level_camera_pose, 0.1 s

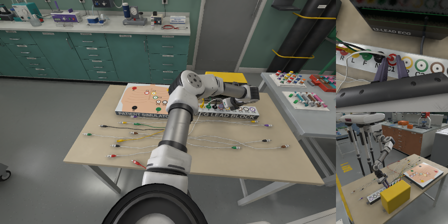R 332 583 588, -16 83 54, 95 -1 31, 21. Base. Camera 1468, 0 74 68, 100 0 0
R583646397484583554595499531021 B500500500

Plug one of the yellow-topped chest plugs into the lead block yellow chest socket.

R583646397484583554595499531026
